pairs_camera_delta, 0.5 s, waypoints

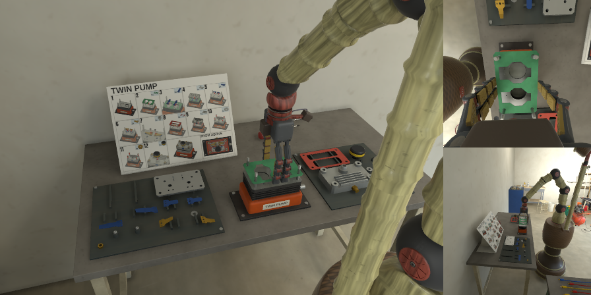R 151 58 1021, -1 81 59, -27 -57 78, 95. Base. Camera 1582, 0 -81 -59

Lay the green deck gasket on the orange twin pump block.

position x=+0 y=+10 z=+7 rotation rx=-0.1 ry=+0.0 rz=+0.0 grip=-5 | base forward=+0 left=+0 turn_left=+0.0
